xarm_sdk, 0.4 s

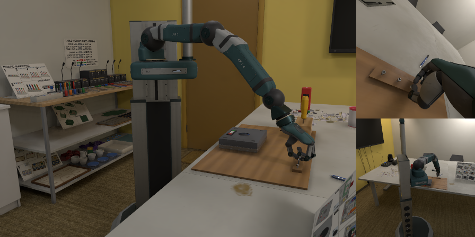R 553 512 29, -4 -4 -100, 71 71 -6, 0, tips 17 35 106, 19 54 108, 6 43 71. Base. Camera 1514 38 416, -97 5 -22, 5 100 -1
arm.set_servo_cartesian([552.9, 511.7, 28.8, -176.8, 0.1, 134.9])
arm.set_gripper_position(0)
arm.move_thumb(17.5, 34.7, 106.3)
arm.move_index(18.8, 53.8, 108.0)
arm.move_middle(6.4, 43.5, 71.0)
base.move(0.0, 0.0, 0.0)

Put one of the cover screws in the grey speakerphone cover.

arm.set_servo_cartesian([538.3, 499.4, 46.5, -176.8, 0.1, 134.9])
arm.set_gripper_position(3)
arm.move_thumb(17.5, 36.4, 105.4)
arm.move_index(18.9, 51.5, 106.9)
arm.move_middle(6.4, 43.5, 68.8)
